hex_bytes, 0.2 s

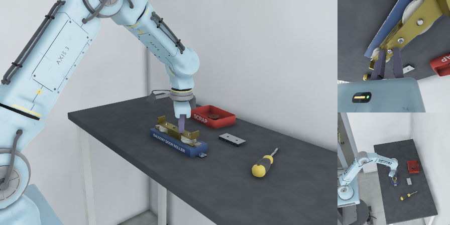R 40 350 867, 0 100 0, -3 0 100, 17. Base. Camera 412, 0 33 94, 100 -1 0

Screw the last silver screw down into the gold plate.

82E7F47FB7F97FC297C20800800800
